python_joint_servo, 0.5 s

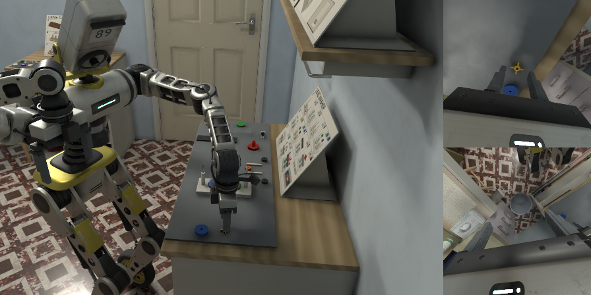R joints -3 115 36 124 -50 100 -133, 278 -292 1080, 0 0 -100, 0 100 0, 110. L joints 91 -1 -109 51 -77 76 85, 541 -6 812, 0 0 -100, 56 -83 0, 46. Torso joints 336. Base. Camera 922 -746 1539, -41 76 -50, 87 49 2
right.servo_j([-0.046, 2.014, 0.628, 2.166, -0.876, 1.740, -2.328])
right.gripper.move(0.110)
left.servo_j([1.583, -0.020, -1.904, 0.891, -1.350, 1.324, 1.478])
left.gripper.move(0.046)
torso.move(0.336)
base.move(0.000, 0.000, 0.000)

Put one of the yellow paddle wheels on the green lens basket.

left.servo_j([1.550, -0.027, -1.916, 0.876, -1.365, 1.295, 1.475])
base.move(0.000, 0.000, -0.001)
